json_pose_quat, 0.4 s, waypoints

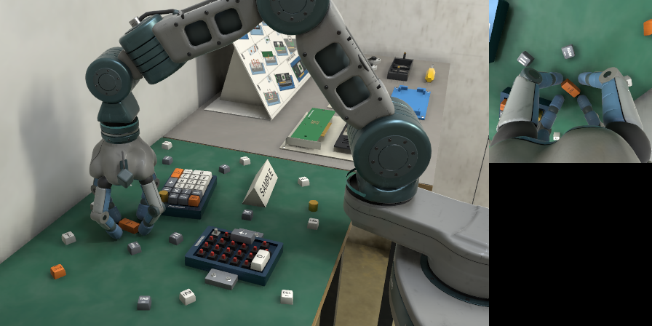R 606 -131 18, 0 0 -100, 86 -50 0, 46, tips 0 -32 157, 32 0 157, 0 33 157, -32 0 157. Base. Camera 405 638 530, 0 -89 -46, -100 -1 1
{"arm": {"position": [0.606, -0.131, 0.018], "rotation": [0.001, 0.867, 0.498, 0.001], "gripper": 0.046, "thumb": [0.000, -0.032, 0.157], "index": [0.032, 0.000, 0.157], "middle": [0.000, 0.033, 0.157], "ring": [-0.032, 0.000, 0.157]}, "base": [0.000, 0.000, 0.000]}

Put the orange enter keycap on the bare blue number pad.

{"arm": {"position": [0.606, -0.131, 0.017], "gripper": 0.016, "thumb": [0.000, -0.019, 0.157], "index": [0.019, 0.000, 0.157], "middle": [0.000, 0.019, 0.157], "ring": [-0.019, 0.000, 0.157]}}
